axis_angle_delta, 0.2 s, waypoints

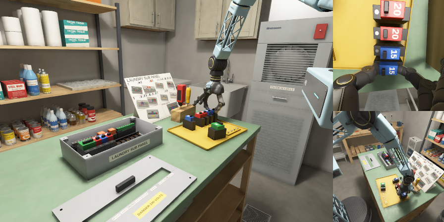R 565 -480 81, 3 -1 -100, 94 -33 3, 35, tips 0 -31 175, 30 118 162, 0 28 177, -30 117 163. Camera 252 626 424, 47 -82 -31, -86 -50 1

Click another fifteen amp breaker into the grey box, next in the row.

position: 0.0 0.0 0.8; gripper: 2.0; thumb: 0.0 3.3 -1.4; index: 0.0 -0.8 0.6; middle: 0.0 -4.8 -2.5; ring: 0.0 -0.8 0.5
